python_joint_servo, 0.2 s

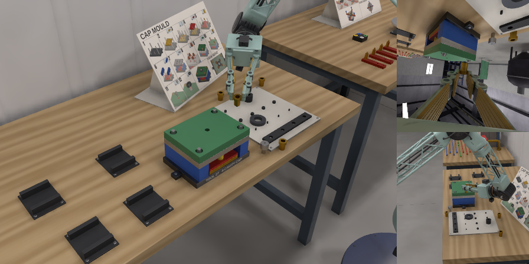R joints 83 51 99 56 93 25, 389 -590 168, 75 62 -23, -63 78 0, 23. Torso joints 56. Camera 1166 99 780, -53 -60 -60, -75 66 0
arm.servo_j([1.441, 0.887, 1.735, 0.977, 1.626, 0.442])
arm.gripper.move(0.023)
torso.move(0.056)

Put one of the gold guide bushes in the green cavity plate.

arm.servo_j([1.446, 0.926, 1.739, 1.089, 1.679, 0.423])
arm.gripper.move(0.000)
